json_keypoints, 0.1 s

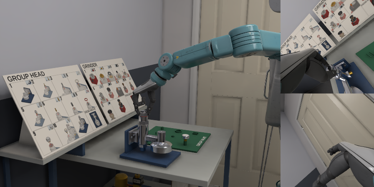R 311 -463 363, 94 33 -1, 32 -89 33, 96, tips 15 -12 123, 21 106 124, 4 106 125. L 451 600 181, 0 1 -100, -92 -39 0, 11, tips 25 -30 124, 15 -65 125, 6 -45 62. Base. Camera -304 1555 485, 62 -76 -19, -78 -63 1
{"right": {"points": [197.6, -502.5, 364.5, 292.4, -411.1, 343.9, 329.3, -514.4, 381.6], "thumb": [15.0, -12.0, 123.1], "index": [21.2, 105.6, 124.3], "middle": [4.0, 106.3, 125.3]}, "left": {"points": [451.2, 599.3, 301.0, 437.2, 594.2, 181.0, 465.3, 606.0, 181.1], "thumb": [25.4, -29.7, 123.7], "index": [14.8, -65.5, 125.4], "middle": [6.4, -44.9, 62.4]}, "base": [0.0, 0.0, 0.000]}

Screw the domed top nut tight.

{"right": {"points": [197.9, -503.4, 364.0, 292.7, -412.0, 343.4, 329.6, -515.3, 381.1]}, "left": {"points": [452.0, 597.1, 301.9, 443.1, 593.4, 181.9, 461.6, 601.0, 181.9], "thumb": [17.4, -59.7, 111.7], "index": [20.8, -32.5, 110.4], "middle": [6.4, -45.0, 62.3]}, "base": [0.0, 0.2, 0.000]}
